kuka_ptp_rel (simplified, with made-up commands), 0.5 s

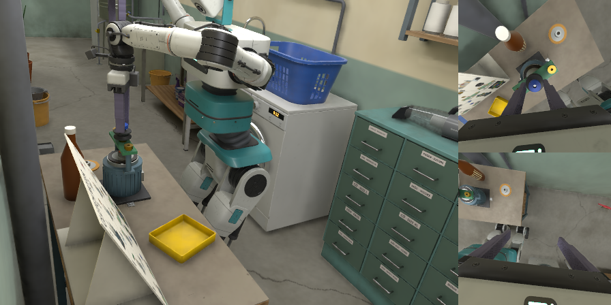R joints -17 131 54 102 136 -106 44, 340 -278 1206, 0 0 -100, 0 -100 0, 128. L joints 115 38 -105 105 109 -86 37, 433 155 996, -1 0 -100, -46 -89 0, 47. Torso joints 343. Base. Camera 699 1192 1432, -47 -77 -43, -87 48 11

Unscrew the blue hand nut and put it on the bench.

L: PTP_REL {A1 0.02, A2 -0.06, A3 0.03, A4 0.02, A5 -0.01, A6 0.00, A7 0.16}
L: GRIP(0.5)
